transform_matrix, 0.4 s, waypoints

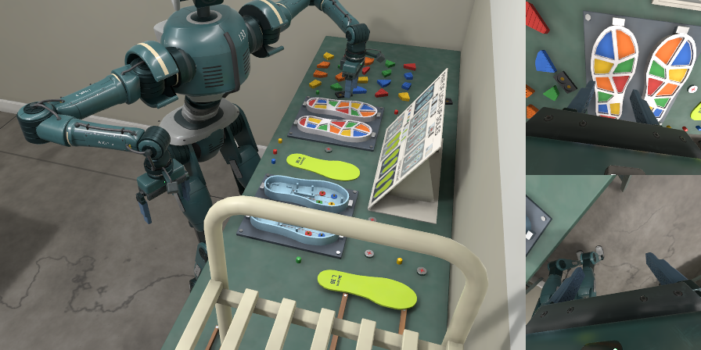R 307 -383 973, -1 0 -100, -2 -100 0, 110. L 255 441 948, -1 0 -100, 36 -93 0, 63. Base. Camera 1149 -818 1850, -56 51 -65, 69 72 -2
right matrix: 1.000 -0.017 -0.012 0.307 -0.017 -1.000 0.002 -0.383 -0.012 -0.002 -1.000 0.973; gripper: 0.110
left matrix: 0.934 0.357 -0.009 0.255 0.357 -0.934 -0.002 0.441 -0.009 -0.001 -1.000 0.948; gripper: 0.063
base: 0.000 0.000 0.000

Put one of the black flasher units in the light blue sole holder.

left matrix: 0.650 0.759 -0.009 0.179 0.760 -0.650 0.004 0.523 -0.003 -0.010 -1.000 0.915; gripper: 0.041
